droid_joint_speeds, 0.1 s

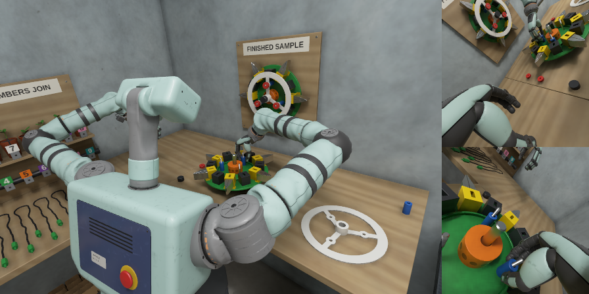R joints 112 54 -80 88 135 -63 -6, 577 -20 924, -3 3 -100, 23 97 2, 14, tips 12 25 105, 21 53 106, 5 51 105. L joints 114 117 -78 113 143 -79 10, 468 368 1019, -1 -1 -100, -82 57 0, 49, tips 13 -9 104, 20 -70 105, 5 -70 105. Torso joints 119. Base. Camera -178 -394 1363, 77 49 -41, 49 -87 -11

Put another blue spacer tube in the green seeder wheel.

[0.00, 0.00, 0.00, 0.00, 0.00, 0.00, 0.00, 0.75, 0.000, -0.024, 0.000, 0.000, 0.023, 0.000, 0.000, 0.033, -0.001, 0.00, 0.00, 0.00, 0.00, 0.00, 0.00, 0.00, 0.40, 0.000, 0.000, 0.000, 0.000, 0.000, 0.000, 0.000, 0.000, 0.000, 0.000, 0.000, 0.000, 0.00]
